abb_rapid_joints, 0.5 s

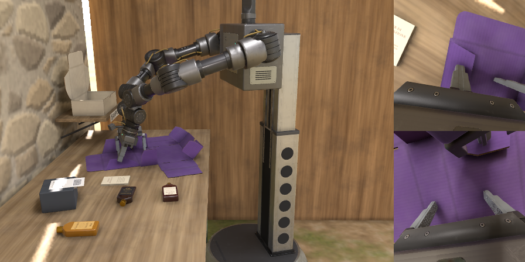R joints 78 7 -120 57 -41 18 -126, 593 -58 17, -3 34 -94, 100 8 0, 110. L joints 75 0 -110 55 -55 -21 -29, 650 58 33, 38 4 -93, 8 -100 0, 0. Torso joints 819. Base. Camera 654 1681 617, -20 -94 -28, -98 22 -2
T_ROB_R: MoveAbsJ [77.8,6.6,-119.9,57.1,-41.1,18.0,-126.0], vmax, fine, tool0;
T_ROB_R: g_MoveTo 109.9;
T_ROB_L: MoveAbsJ [75.1,-0.5,-109.7,55.4,-55.4,-21.2,-29.2], vmax, fine, tool0;
T_ROB_L: g_MoveTo 0.0;
Set_torso [818.8];
Set_base [0.0,0.0,0.0];

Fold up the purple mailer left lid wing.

T_ROB_R: MoveAbsJ [76.6,5.8,-120.5,55.2,-40.5,18.3,-126.6], vmax, fine, tool0;
T_ROB_R: g_MoveTo 110.0;
T_ROB_L: MoveAbsJ [74.7,-0.8,-109.8,53.9,-54.7,-20.5,-30.2], vmax, fine, tool0;
Set_torso [818.0];
